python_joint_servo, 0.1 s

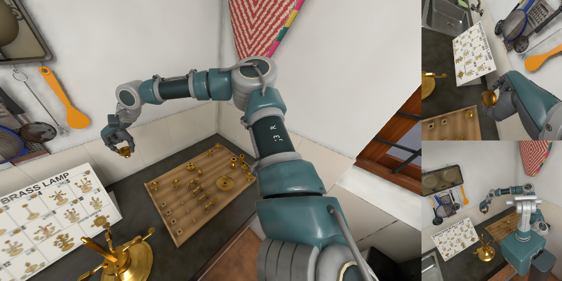R joints 120 36 -119 87 119 -46 -9, 615 -63 360, 0 -2 -100, 64 77 -2, 24, tips 15 20 124, 16 72 125, 6 45 63, -10 43 56, -22 42 51. Torso joints 862. Base. Head -40 38. Camera 120 -60 700, 60 -51 -62, -64 -77 0
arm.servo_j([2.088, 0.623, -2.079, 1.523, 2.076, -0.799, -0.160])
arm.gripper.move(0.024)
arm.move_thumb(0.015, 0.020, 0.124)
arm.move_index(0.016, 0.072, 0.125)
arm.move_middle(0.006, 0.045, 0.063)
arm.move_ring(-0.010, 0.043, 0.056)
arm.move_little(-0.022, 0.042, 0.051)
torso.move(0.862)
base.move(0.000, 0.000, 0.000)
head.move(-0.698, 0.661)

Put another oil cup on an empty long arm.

arm.servo_j([2.137, 0.495, -2.167, 1.625, 1.982, -0.659, 0.117])
arm.gripper.move(0.008)
arm.move_thumb(0.016, 0.038, 0.120)
arm.move_index(0.017, 0.055, 0.121)
arm.move_ring(-0.010, 0.044, 0.056)
arm.move_little(-0.021, 0.042, 0.051)
